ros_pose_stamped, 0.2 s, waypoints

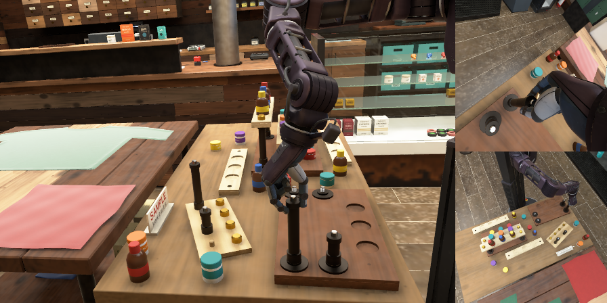R 509 -107 150, -26 15 -95, 82 -49 -30, 10, tips 14 22 104, 13 53 105, 5 37 52, -8 36 47, -18 35 43. Base. Camera 916 335 477, -50 -80 -34, -83 55 -7
pose: {position: {x: 0.5092, y: -0.1075, z: 0.1505}, orientation: {x: -0.859, y: -0.488, z: 0.077, w: 0.131}}
gripper: {position: 0.0103}
thumb: {thumb_x: 0.0136, thumb_y: 0.0222, thumb_z: 0.1041}
index: {index_x: 0.0134, index_y: 0.0528, index_z: 0.1046}
middle: {middle_x: 0.0053, middle_y: 0.0375, middle_z: 0.0524}
ring: {ring_x: -0.0082, ring_y: 0.0364, ring_z: 0.0469}
little: {little_x: -0.0184, little_y: 0.0350, little_z: 0.0429}
base: {forward: 0.0000, left: 0.0000, turn_left: 0.000}

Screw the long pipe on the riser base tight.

pose: {position: {x: 0.5079, y: -0.1099, z: 0.1500}, orientation: {x: -0.880, y: -0.446, z: 0.074, w: 0.145}}
gripper: {position: 0.0000}
thumb: {thumb_x: 0.0172, thumb_y: 0.0575, thumb_z: 0.0863}
index: {index_x: 0.0195, index_y: 0.0206, index_z: 0.0868}
middle: {middle_x: 0.0052, middle_y: 0.0375, middle_z: 0.0524}
ring: {ring_x: -0.0083, ring_y: 0.0362, ring_z: 0.0475}
little: {little_x: -0.0179, little_y: 0.0343, little_z: 0.0430}
